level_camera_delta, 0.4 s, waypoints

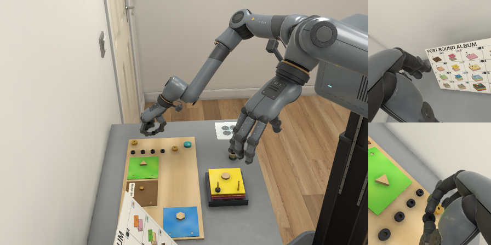R -150 933 1250, 1 100 -1, -98 1 -20, 4, tips 17 31 107, 25 58 109, 6 44 64, -13 42 57. L 139 491 636, 0 100 0, 79 0 61, 96, tips 17 13 122, 29 -106 123, 6 -107 125, -18 -107 121. Base. Camera 1858, -2 58 82, 100 3 0

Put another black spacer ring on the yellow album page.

R565442438500490499496t501505498i500494497m500500500r500500500 L501500500500500500500 B500500500
